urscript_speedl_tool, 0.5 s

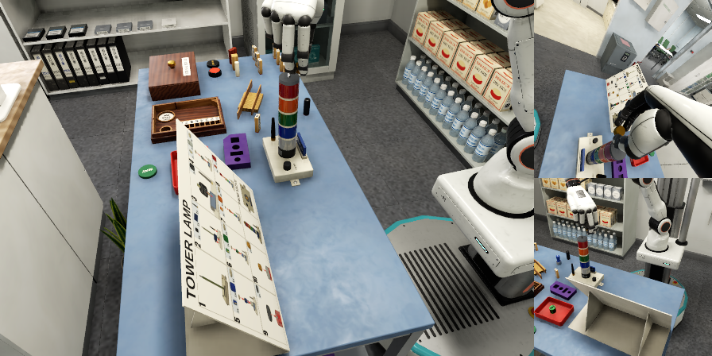R 69 386 741, 1 100 0, -36 0 -93, 17, tips 22 47 176, 34 85 178, 9 85 178, -14 61 79, -31 59 72. Base. Camera 710, -1 71 70, 100 2 0

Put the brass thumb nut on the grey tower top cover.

speedl(in_tool([-0.053, -0.034, 0.031, -0.01, 0.01, -0.08]), a=5)
rq_move(251)
set_thumb([0.000, 0.000, 0.000])
set_index([0.000, 0.000, 0.000])
set_middle([0.000, 0.000, 0.000])
set_ring([0.000, 0.000, 0.000])
set_little([0.000, 0.000, 0.000])
set_base([0.000, 0.000, 0.000])
